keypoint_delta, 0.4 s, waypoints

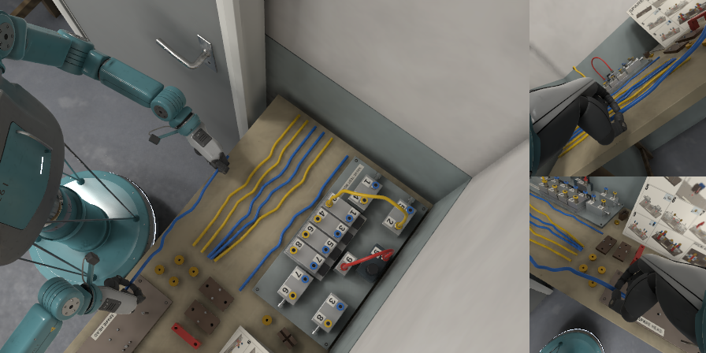R -337 1307 85, -2 89 46, 77 31 -55, 0, tips 17 39 107, 19 55 109, 7 45 63. L -134 1376 387, 29 90 -33, -71 43 55, 0, tips 18 -40 106, 19 -56 108, 6 -45 63. Base. Camera 1406, -1 97 26, 100 1 0

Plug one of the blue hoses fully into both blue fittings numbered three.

R518521469501428578501436586t505529476i507472474m500500500 L455532544570443447564430457t506472477i507527477m500500500 B500500500
